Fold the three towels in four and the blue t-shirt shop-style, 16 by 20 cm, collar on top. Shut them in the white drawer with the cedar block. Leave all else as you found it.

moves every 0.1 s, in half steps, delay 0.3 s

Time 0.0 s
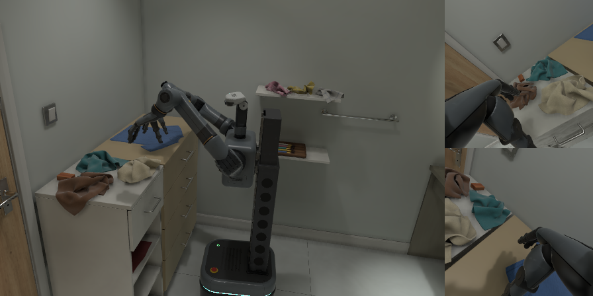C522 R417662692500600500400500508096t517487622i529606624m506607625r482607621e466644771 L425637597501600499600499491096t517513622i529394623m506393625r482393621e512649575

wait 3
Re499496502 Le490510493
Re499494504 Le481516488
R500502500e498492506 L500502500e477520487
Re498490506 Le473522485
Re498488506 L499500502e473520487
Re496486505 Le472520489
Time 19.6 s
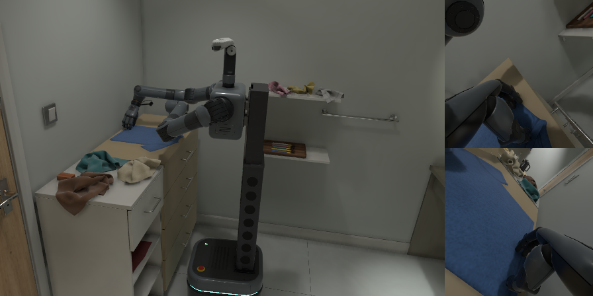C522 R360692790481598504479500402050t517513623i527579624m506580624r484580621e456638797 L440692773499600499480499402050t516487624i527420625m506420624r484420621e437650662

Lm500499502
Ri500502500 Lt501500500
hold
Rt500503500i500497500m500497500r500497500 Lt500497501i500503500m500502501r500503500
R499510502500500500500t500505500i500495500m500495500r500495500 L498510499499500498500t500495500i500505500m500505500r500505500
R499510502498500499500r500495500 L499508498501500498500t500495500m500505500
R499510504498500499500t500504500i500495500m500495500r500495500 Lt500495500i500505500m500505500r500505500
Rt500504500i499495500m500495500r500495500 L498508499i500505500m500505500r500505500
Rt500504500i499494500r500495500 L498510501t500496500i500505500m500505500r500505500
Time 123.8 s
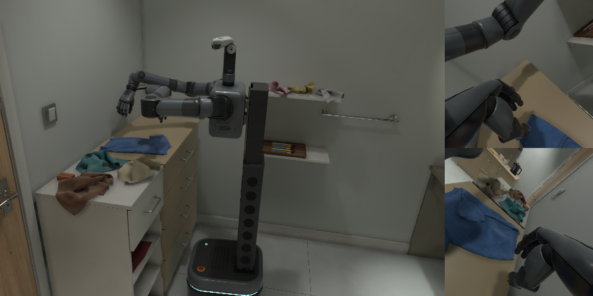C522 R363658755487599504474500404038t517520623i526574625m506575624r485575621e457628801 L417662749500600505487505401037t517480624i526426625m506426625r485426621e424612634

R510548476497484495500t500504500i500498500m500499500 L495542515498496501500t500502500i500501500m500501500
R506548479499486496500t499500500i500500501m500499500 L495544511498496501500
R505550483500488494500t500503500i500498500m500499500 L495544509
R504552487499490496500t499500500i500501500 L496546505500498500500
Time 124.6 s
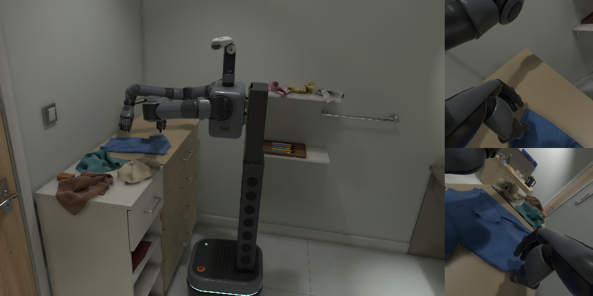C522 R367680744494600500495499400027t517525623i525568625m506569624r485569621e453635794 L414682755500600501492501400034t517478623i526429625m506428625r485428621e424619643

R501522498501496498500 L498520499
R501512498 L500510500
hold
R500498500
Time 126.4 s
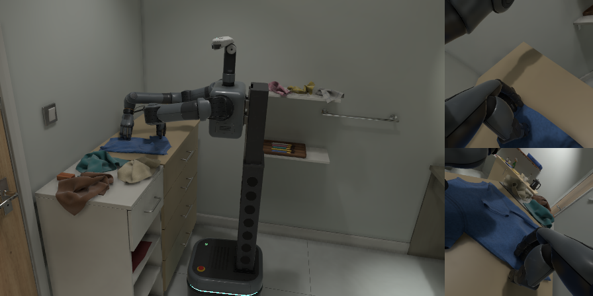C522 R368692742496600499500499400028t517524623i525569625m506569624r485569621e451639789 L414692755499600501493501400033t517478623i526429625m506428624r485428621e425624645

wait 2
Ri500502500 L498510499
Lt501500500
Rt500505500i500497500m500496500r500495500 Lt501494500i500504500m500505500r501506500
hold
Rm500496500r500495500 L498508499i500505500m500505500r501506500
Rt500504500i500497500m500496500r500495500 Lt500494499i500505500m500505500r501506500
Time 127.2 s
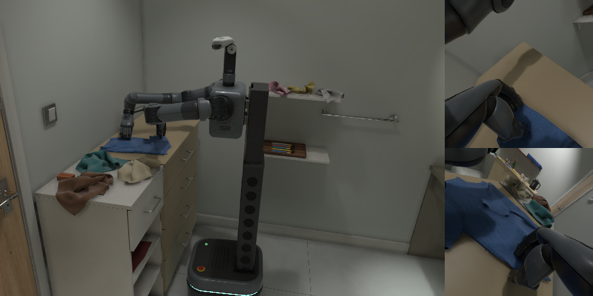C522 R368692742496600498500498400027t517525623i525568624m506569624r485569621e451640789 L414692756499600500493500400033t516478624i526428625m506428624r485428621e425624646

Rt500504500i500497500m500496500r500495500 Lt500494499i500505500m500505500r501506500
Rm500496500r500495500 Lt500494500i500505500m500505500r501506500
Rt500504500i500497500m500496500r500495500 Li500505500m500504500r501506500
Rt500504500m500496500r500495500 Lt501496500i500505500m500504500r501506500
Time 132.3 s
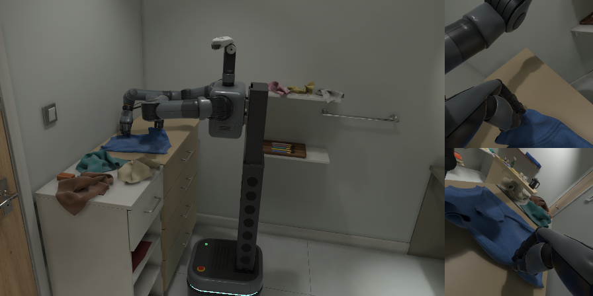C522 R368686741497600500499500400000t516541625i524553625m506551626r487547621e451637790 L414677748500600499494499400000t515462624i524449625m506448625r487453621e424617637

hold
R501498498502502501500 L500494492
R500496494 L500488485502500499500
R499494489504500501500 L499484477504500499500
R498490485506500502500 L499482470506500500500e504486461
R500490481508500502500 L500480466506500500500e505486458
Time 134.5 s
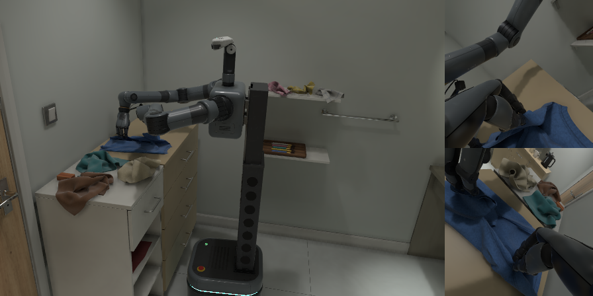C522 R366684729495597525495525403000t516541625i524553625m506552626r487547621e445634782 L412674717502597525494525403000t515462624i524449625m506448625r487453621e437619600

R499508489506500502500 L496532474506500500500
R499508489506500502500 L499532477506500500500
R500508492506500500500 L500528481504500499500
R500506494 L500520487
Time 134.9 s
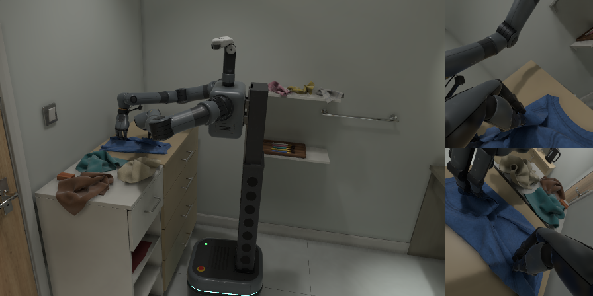C522 R366686726494595531495530405000t516541625i524553625m506552626r487547621e444634780 L411680710502595531494531405000t515462624i524449625m506448625r487453621e441623594

R499504496502498501500 L500514494502500501500
L499508496
R500500500502500501500 L501504498
hold
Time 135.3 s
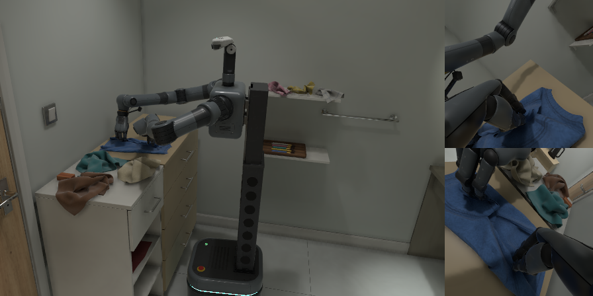C522 R366688724493594534495534406000t516541625i524553625m506552626r487547621e443634778 L411686707502594533494533406000t515462624i524449625m506448625r487453621e445626592

hold
R501500498498500501500
R500500494496500501500 L499500502496500501500
R499500491494500500500 L501500504494500500500
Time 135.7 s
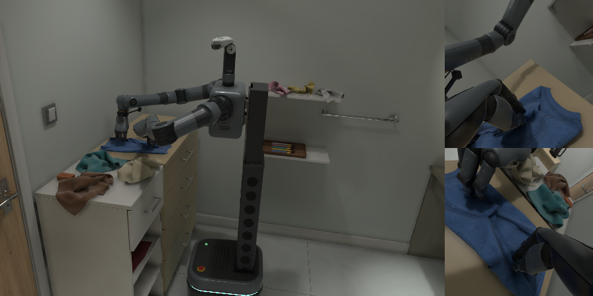C522 R366688724493594535495534406000t516541625i524553625m506552626r487547621e442634777 L411686707502594534495534406000t515462624i524449625m506448625r487453621e445627592

R500500487492500500500 L501498504492502500500
R500500485489500501500 L501500504489500501500e486482510
R498498485489500501500 L499500504489500501500
R498498487489500501500 L501498504491500501500
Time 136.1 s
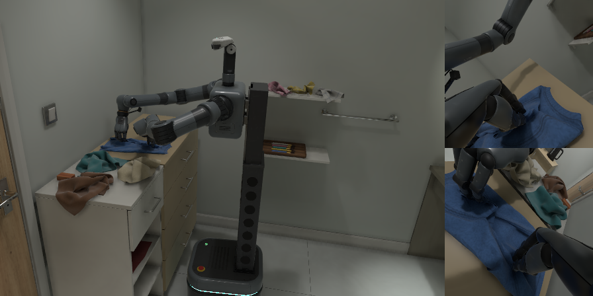C522 R366688722493595531495531405000t516541625i524553625m506552626r487547621e443634777 L411687707502595531494531405000t515462624i524449625m506448625r487453621e444626592

R500500487492500500500 L501500502491500501500
R501500490494500500500 L501500502
R500500492496498501500 L499500502496500501500
hold
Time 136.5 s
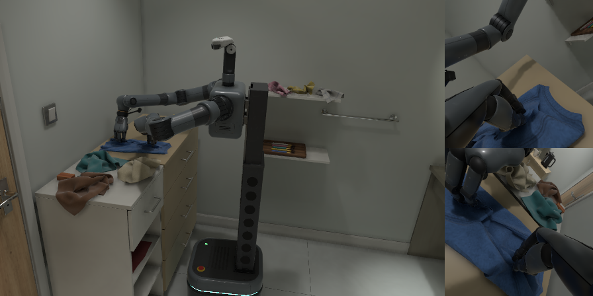C522 R366688719492597524495523403000t516541625i524553625m506552626r487547621e443636777 L411686708502597524494524403000t515462624i524449625m506448625r487453621e442623594

hold
hold
hold
R500498500496500501500t503521492i499490496m500493496r500502500 L502500501498500499500t503479492i499512495m500505497r500498500
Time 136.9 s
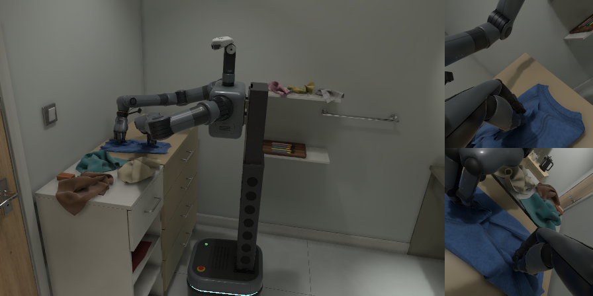C522 R366688718492597521496521402000t516541625i524553625m506552626r487547621e443636777 L411687708501598521494521402000t515462624i524449625m506448625r487453621e441622596

R500498500491502501500t502505497i500502499m500505498r499512501 L502498501494500500500t502494497i500498500m500495499r499488501
R499498502487502500500t501486499i502517501m500517499r498521501 L502498501487500500500t502511499i502484500m500484500r498479501
R499498502484500499500t501479499i502518500m500520499r498525501 L502498501485500502500t501518499i502479499m500480500r498477500
R499498502481500500500t500478499i502517499m500517499r499515499 L500496500483500501500t501520500i502480498m500485499
R499498502479500502500t500488500i501508499m500508500 L500496500481500500500t500511500i501490499m500492499
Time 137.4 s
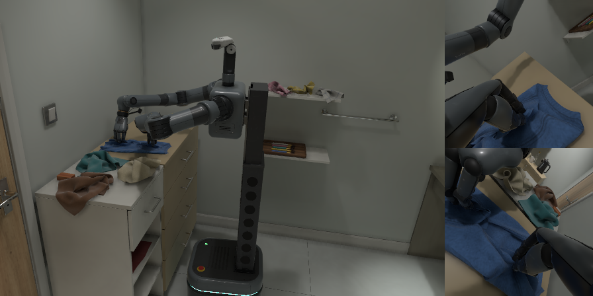C522 R366688717492598517495517402000t516541624i524556625m506555625r487554621e444637778 L411686708501598517494518402000t516461624i524446626m506445625r487446621e440622596

R500498500479500502500t500496500i500503500 L499496502480500502500i500497500
R500496500479500500500 L499496502482500503500
R499498502481500500500 L500496500485500502500t500499500
R499498502485500502500 L500498500485500502500
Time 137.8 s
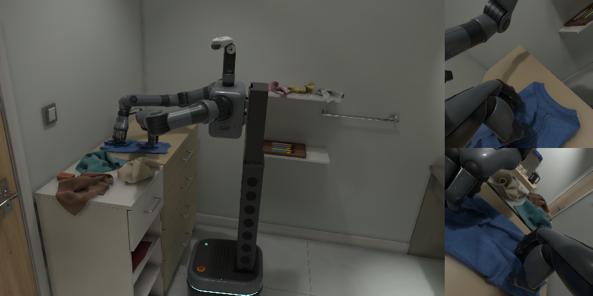C522 R365687717491600502495502400037t517520623i526574625m506574624r485573621e446640780 L411686707501600504493504400037t517480623i526426624m506427624r485427621e437619599

R500498500489500501500 L502498501487500500500
R501498498492500500500 L502498501492500500500
hold
hold
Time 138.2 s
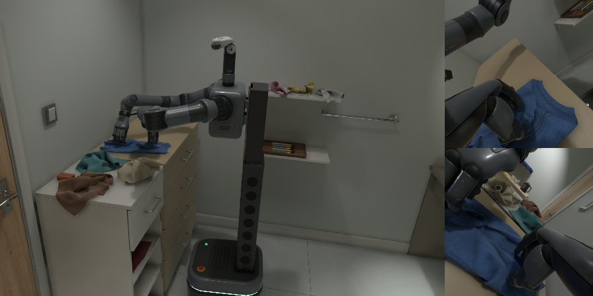C522 R365687717491599489495489401037t517520624i526574625m506574625r485573621e448643782 L411685707499600492494492401037t517480623i526426624m506426624r485427621e434617604

hold
R500500494498500501500 L499500496
R499500489 L499500489
R499500483 L499500483498500501500e505490491
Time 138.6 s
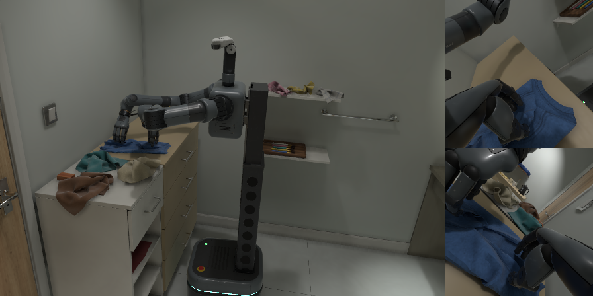C522 R365686717491599487495486401037t517520624i526574625m506574625r485573621e449643782 L411685707500599490493490401037t517479623i526426624m506426624r485427621e433616605

R500500479 L499500477496500501500e505484491
R499500475499500502500 L498500474496500501500e509492486
R498500474498500501500 L498500472496500501500e508494488
R498500474498500501500 L498500472
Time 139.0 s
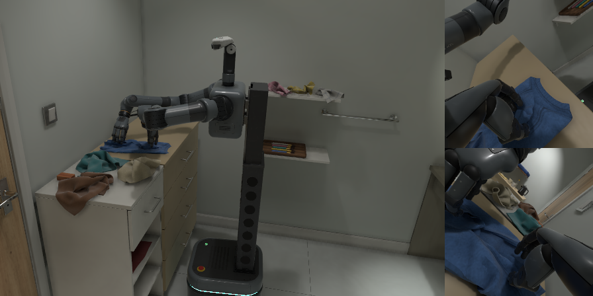C522 R365686714490598485495485401037t517520624i526574625m506574625r485573621e448644781 L411685704499599488493488401037t517479623i526426624m506426624r485427621e434615604

R499500475498500501500e495498494 L498500474496500501500
R499498477498500501500 L499500477
R500500481498500501500 L498500479496500499500
R501500484 L499500483496500499500
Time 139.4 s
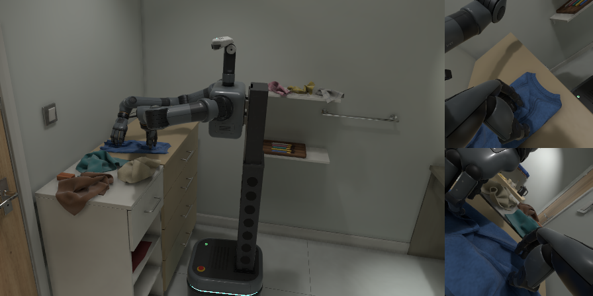C522 R365687708490598484495484401037t517520624i526574625m506574625r485573621e447644778 L410685698499599486494486401037t517479623i526426624m506426624r485427621e436613600

R499500489 L497500489
R499500496
hold
hold
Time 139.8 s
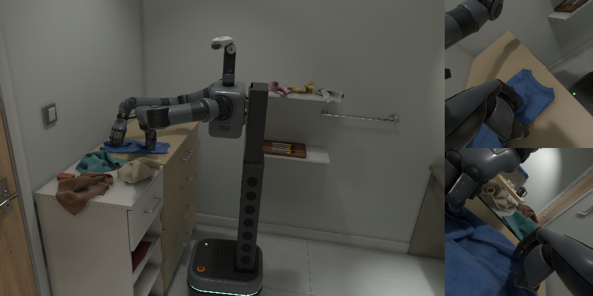C522 R365687704489598483495482402037t517520624i526574625m506574625r485573621e446644777 L410685694499599483493483402037t517479623i526426624m506426624r485427621e438612598

R500500500
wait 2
R500498500
R500490500e502492501 L500492500e500490500
R500476500e502478501 L500476500e500476500
R502462501e501464502 L502462501e500464500
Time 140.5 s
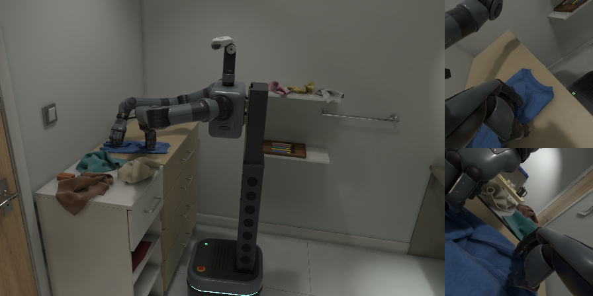C522 R364687703489598483495482402037t517520624i526574625m506574625r485573621e446644776 L410685693499599483493483402037t517479623i526426624m506426624r485427621e438612598

R502452501e501458502 L502450499e501456498
R500448500e499456502 L502448499e501454498
R500458500e500460500 L502458501e500460500
R500462500e502462501 L500464500e499464502
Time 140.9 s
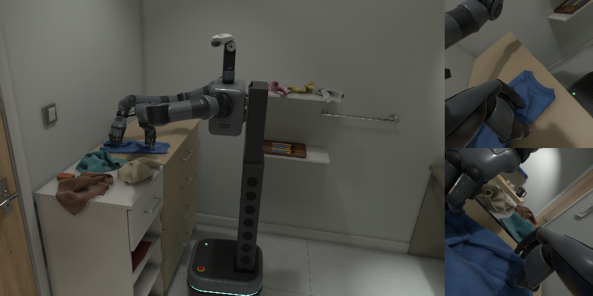C522 R364682703489598483495482402037t517520624i526574625m506574625r485573621e446639777 L410681693499599483493483402037t517479623i526426624m506426624r485427621e438607598

R500464500e502462501 L500464500e500462500
R500462500e502462501 L500462500e500462500
R502462501e502462501 L500462500e500462500
R500462500e502462501 L502462501e499462502
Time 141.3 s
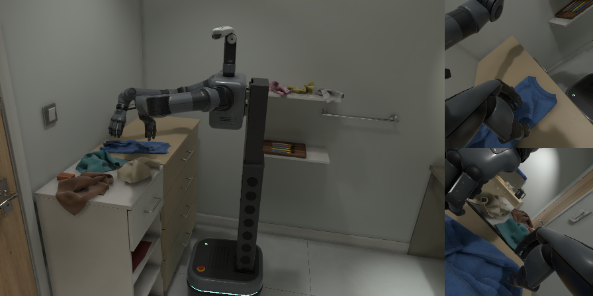C522 R364672703489598483495482402037t517520624i526574625m506574625r485573621e446630777 L410671693499599483493483402037t517479623i526426624m506426624r485427621e438598597

R500472500e502466499 L502470501e499466502
R500486500e502478499 L500486500e499480502
Re502492499
hold
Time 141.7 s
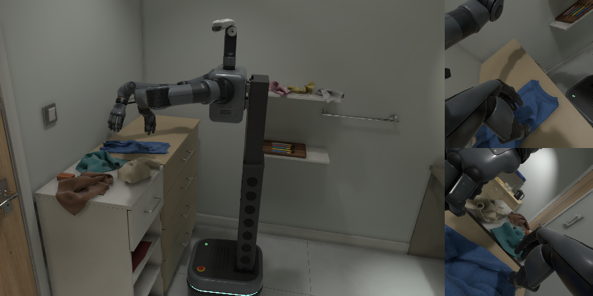C522 R364663704489598483495482402037t517520624i526574625m506574625r485573621e446622777 L410662693499599483493483402037t517479623i526426624m506426624r485427621e438589598

hold
hold
hold
Re495480511
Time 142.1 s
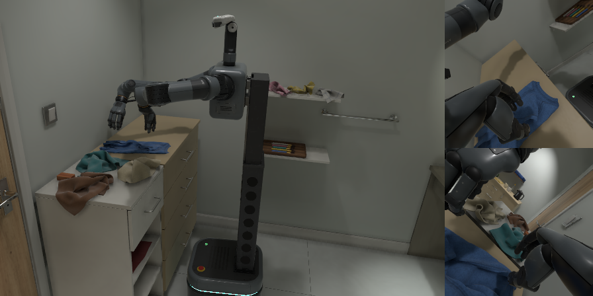C522 R364662704489598483495482402037t517520624i526574625m506574625r485573621e446619776 L410661693499599483493483402037t517479623i526426624m506426624r485427621e438587598

Re488458519
R500498500e487444523
Re486446517
Re490444514
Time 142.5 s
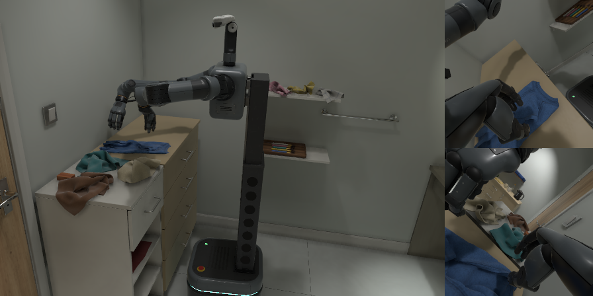C522 R364662703489598483495482402037t517520624i526574625m506574625r485573621e446618777 L410661693499599483493483402037t517479623i526426624m506426624r485427621e438587598

Re488442507
Re485444500
R505500504500502500500e494450506 L501500498500498500500
R518500516501508498500e510464528 L504498493502494501500
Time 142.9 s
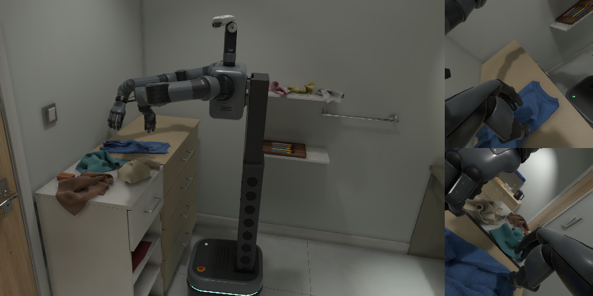C522 R364662703489598483495482402037t517520624i526574625m506574625r485573621e443606781 L410661693499599483493483402037t517479623i526426624m506426624r485427621e438587598

R537498528501514498500e524472551 L510498488504488501500
R555498540503520497500e536464566 L515500486504482501500
R569498546504524495500e545450570 L517500480504476501500
R575498548504528495500 L515500478506474502500
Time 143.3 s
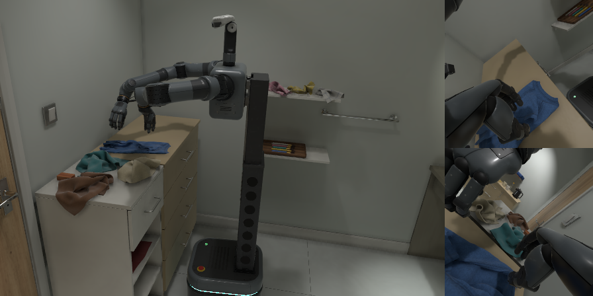C522 R366662705489598484493483402037t517520624i526574625m506574625r485573621e442595784 L410660692499599484496484401037t517479623i526426624m506426624r485427621e439587597

R578502547504530495500 L518504476508474502500
R578500545504528493500 L518504476508472500500
R579502541502528492500 L519504479506472500500
R579502537502530492500 L520504481506472502500
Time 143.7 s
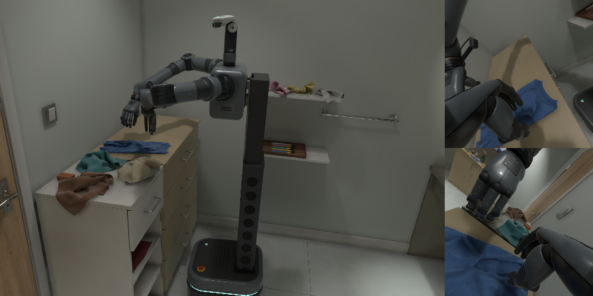C522 R380662715489599489474486404037t517520624i526574625m506574625r485573621e452585798 L413661689501599487512487402037t517479623i526426624m506426624r485427621e444586590

R573502529502526492500 L519504485506476502500
R556502521502520494500 L516502490504480501500
R541502517503516497500 L512504495504484501500e511490493
R536504513503514497500 L508506494502486501500e494446506
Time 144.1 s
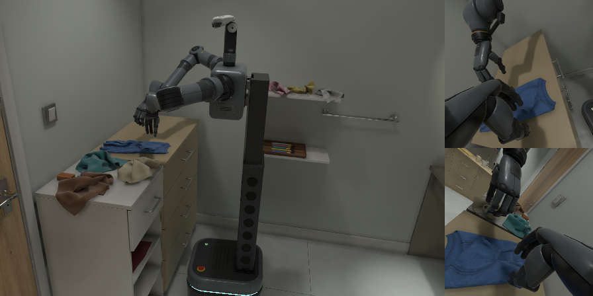C522 R399662725491599494451491413037t517520624i526574625m506574625r485573621e465575809 L418662684502600493535493407037t517479623i526426624m506426624r485427621e452587583

R536506513501514496500 L508504494502486501500e484414518
R538506514501514496500 L511504493501482502500e481406528
R541506515501514496500 L514508490502482501500e488428526
R544508514501514496500 L516510488502482501500e492454519
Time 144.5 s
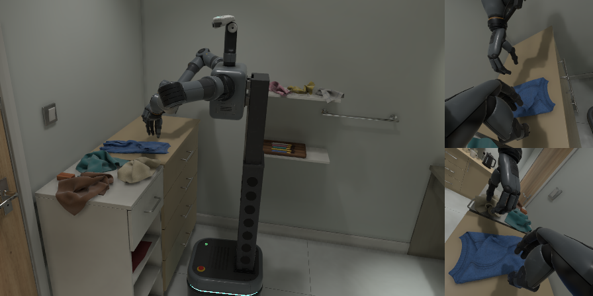C522 R407662729493600497441493419037t517520624i526574625m506574625r485573621e475578815 L421662683502600495545495411037t517479623i526426624m506426624r485427621e454583582

R543510511501514496500 L514512490502482501500e494476513
R539512508501512496500 L513512491502482501500e492484512
R537514507501512496500e521496506 L513514491500482500500e489486515
R537514509501514498500e505468497 L512512495502484501500e486484517
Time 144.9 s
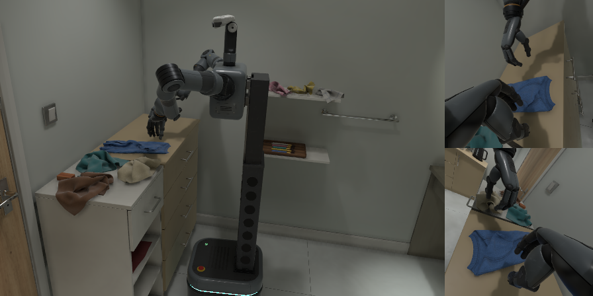C522 R417664732496600498431495427037t517520624i526574625m506574625r485573621e482580818 L424664681501600497558498419037t517479623i526426624m506426624r485427621e452568587

R537514507501514498500e490450491 L512512495502484501500e486484519
R538512505501512496500e483448486 L512512495502484501500e483484522
R536512505499512496500e482454484 L514514496502484501500e480486523
R532512504499512496500e479462485 L510512495502486501500e485492521
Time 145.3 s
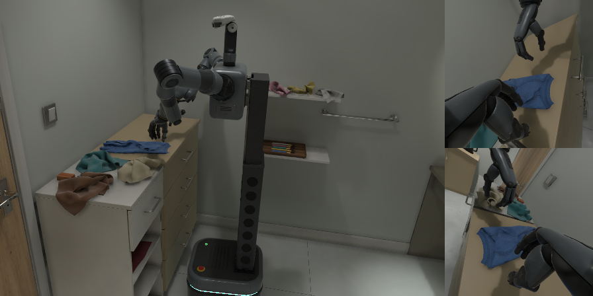C522 R426667734497600499424497435037t517520624i526574625m506574625r485573621e486578820 L426666679500600499568499427037t517479623i526426624m506426624r485427621e450565590

R526512504501508496500e483474486 L507510498500490500500e488498513
Re488486492 Le494502506
hold
R500500500
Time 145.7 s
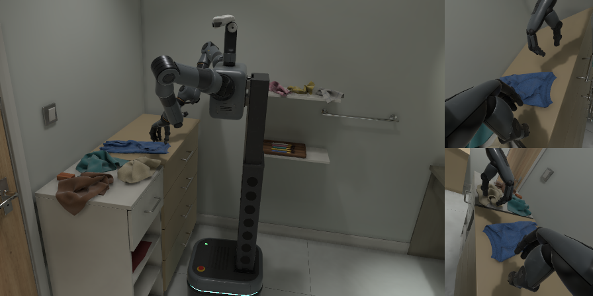C522 R433669735499600499419499442037t517520624i526574625m506574625r485573621e483568817 L429669678500600500576500435037t517479623i526426624m506426624r485427621e446562594

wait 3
R498500499
R496500501 L496498499 B498500500
R491500501 L492498500 B495500500
R487498500 L487498500 B493500500
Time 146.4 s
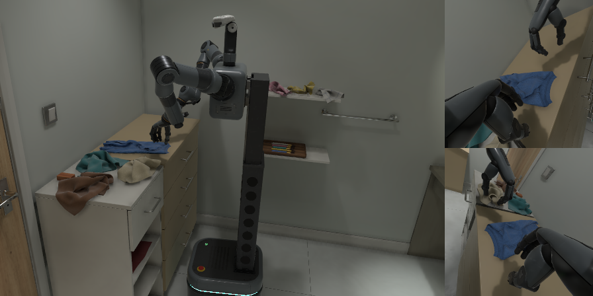C522 R434670736500600500419499442037t517520624i526574625m506574625r485573621e482567816 L429670679500600500577500436037t517479623i526426624m506426624r485427621e445562595

R485498502 L485498502 B492500500
R480500502500502500500 L482500503 B490500500
R476500503 L478500504e493492508 B488500500
R474500502 L474500502e495494509 B487500500
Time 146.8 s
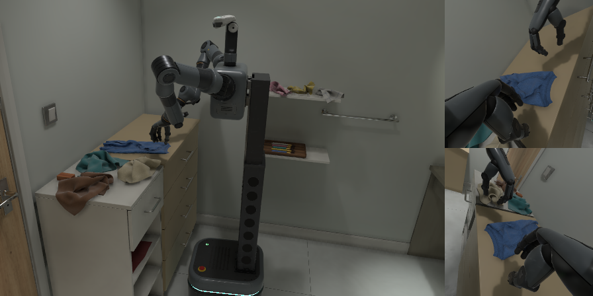C522 R434670736500600500419500442037t517520624i526574625m506574625r485573621e482566815 L429669678500600500577500436037t517479623i526426624m506426624r485427621e447562595

R474500502 L472498502e496496507 B486500500
R472498504 L470498501e496496507 B485500500
R470498501 L470498503e495496509 B484500500
R470500503 L470500503e493498508 B484500501
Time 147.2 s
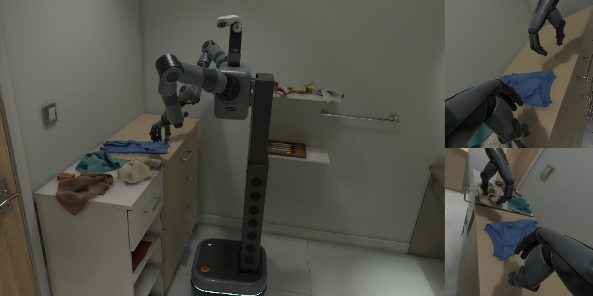C522 R434670736500600500418500443037t517520624i526574625m506574625r485573621e484566813 L429670679500600500577500436037t517479623i526426624m506426624r485427621e451561596

R470500503 L470500503e493498508 B484500501
R470500503 L470500503e493498508 B485500500
R472500504 L472500502e495498509 B486500500
R474498502 L474498502e495498509 B486500500
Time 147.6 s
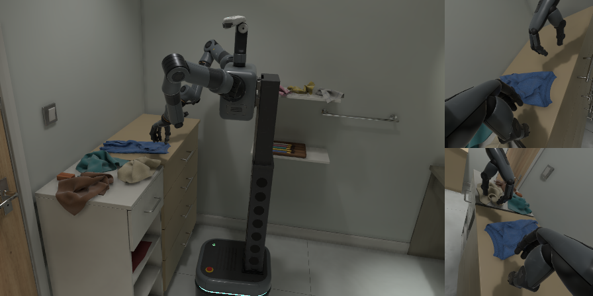C522 R434670736500600500418500443037t517520624i526574625m506574625r485573621e488565811 L429669678500600500577500436037t517479623i526426624m506426624r485427621e456560597

R476500503 L475500501e496498507 B487500500
R479498502 L479498502e496500507 B489500500
R481500500 L482500503e496500505 B491500500
R483500501 L485500502e496500505 B493500500
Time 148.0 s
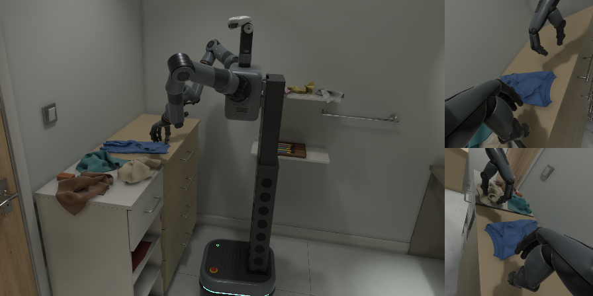C522 R434670736500600500418500443037t517520624i526574625m506574625r485573621e491564808 L429670678500600500577500436037t517479623i526426624m506426624r485427621e462560599

R489500503 L487500500e497500503 B495500500
R494500500 Le498500501 B497500500
L498500501
hold
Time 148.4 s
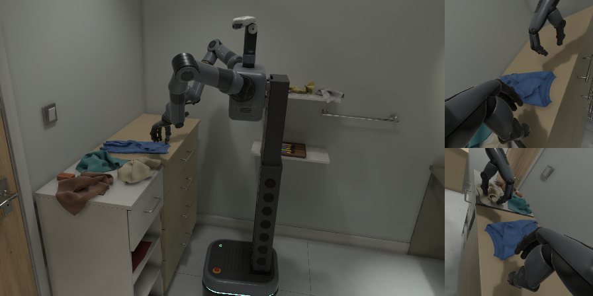C522 R434670736500600500418500443037t517520624i526574625m506574625r485573621e493564806 L429669678500600500577500436037t517479623i526426624m506426624r485427621e465559600

hold
R498500499 L499500502
R495504494 L499504510500498500500
R493510488 L500512521502496501500e484520510
